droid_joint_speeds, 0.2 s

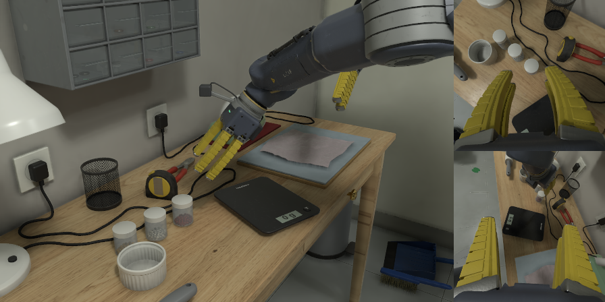R joints 48 62 -62 143 54 -72 -120, 502 -198 263, 67 42 -62, 61 -78 13, 110. L joints 86 -2 -115 71 -149 74 76, 751 -89 146, 62 3 -78, 6 -100 1, 59. Camera 720 745 537, -2 -92 -40, -100 3 -1

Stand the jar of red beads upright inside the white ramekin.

[0.00, 0.00, 0.00, 0.00, 0.00, 0.00, 0.00, 0.00, -0.25, -0.25, 0.01, -0.72, 0.14, -0.17, -0.17, 0.47]
